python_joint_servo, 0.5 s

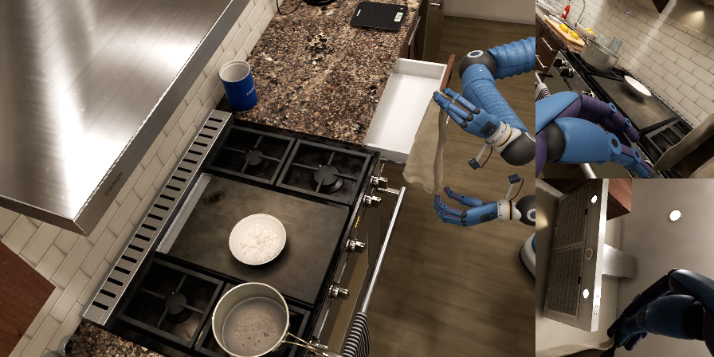R joints 79 25 -67 98 128 94 -170, 832 -182 1359, 32 -93 20, 56 36 75, 0, tips 5 41 142, 16 43 142, 8 51 147, -11 43 138. L joints 50 24 -52 103 13 -40 122, 825 -107 1026, 32 -92 -20, -94 -33 0, 28, tips 15 -20 145, 23 -63 142, 6 -63 142, -11 -64 138. Torso joints 367. Camera 1418 565 2310, -9 -61 -79, -92 36 -17
right.servo_j([1.383, 0.437, -1.173, 1.712, 2.239, 1.643, -2.962])
right.gripper.move(0.000)
right.move_thumb(0.005, 0.041, 0.142)
right.move_index(0.016, 0.043, 0.142)
right.move_middle(0.008, 0.051, 0.147)
right.move_ring(-0.011, 0.043, 0.138)
left.servo_j([0.878, 0.413, -0.907, 1.793, 0.222, -0.701, 2.123])
left.gripper.move(0.028)
left.move_thumb(0.015, -0.020, 0.145)
left.move_index(0.023, -0.063, 0.142)
left.move_middle(0.006, -0.063, 0.142)
left.move_ring(-0.011, -0.064, 0.138)
torso.move(0.367)

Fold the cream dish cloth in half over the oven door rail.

right.servo_j([1.383, 0.437, -1.174, 1.711, 2.239, 1.644, -2.963])
right.move_thumb(0.017, 0.068, 0.137)
right.move_index(0.018, 0.028, 0.134)
right.move_middle(0.005, 0.034, 0.137)
right.move_ring(-0.011, 0.042, 0.138)
left.servo_j([0.881, 0.369, -0.907, 1.758, 0.203, -0.705, 2.116])
left.gripper.move(0.026)
left.move_thumb(0.015, -0.020, 0.144)
left.move_middle(0.006, -0.062, 0.142)
